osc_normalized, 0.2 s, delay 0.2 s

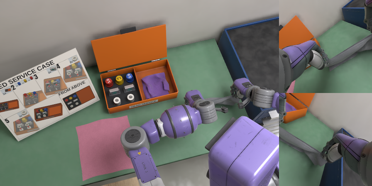R 414 -322 88, 2 -1 -100, 99 -14 2, 0, tips 16 41 122, 23 54 124, 6 52 123, -10 43 56. L 441 -127 88, 2 0 -100, -99 14 -2, 0, tips 15 -41 123, 22 -55 125, 4 -56 125, -13 -50 122. Base. Camera 69 255 1300, 39 -13 -91, -38 -93 -3

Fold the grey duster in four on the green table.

[0.037, -0.006, -0.035, 0.000, 0.007, -0.001, 0.99, 0.000, 0.000, 0.000, 0.000, 0.000, 0.000, 0.000, 0.000, 0.000, 0.000, 0.000, 0.000, 0.037, -0.004, -0.039, 0.001, 0.004, 0.001, 1.00, 0.000, 0.000, 0.000, 0.000, 0.000, 0.000, 0.000, 0.000, 0.000, 0.000, 0.000, 0.000, 0.000, 0.000, 0.000]
